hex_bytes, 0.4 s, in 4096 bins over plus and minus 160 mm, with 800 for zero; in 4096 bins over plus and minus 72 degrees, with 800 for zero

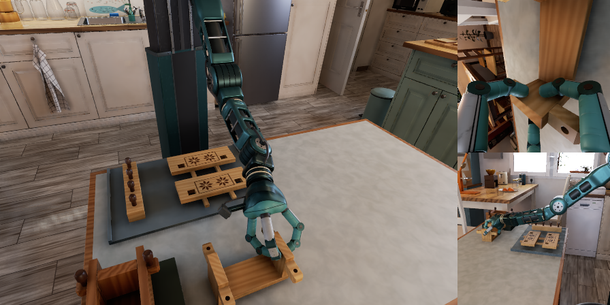R 114 483 315, 25 71 -66, 24 62 75, 23, tips 0 -17 135, 16 9 135, -21 12 136. Base. Camera 534, 1 57 82, 100 -2 0

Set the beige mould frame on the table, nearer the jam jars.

776792725800800800F7080080F7F57EC7F17F080B7ED7EA800800800
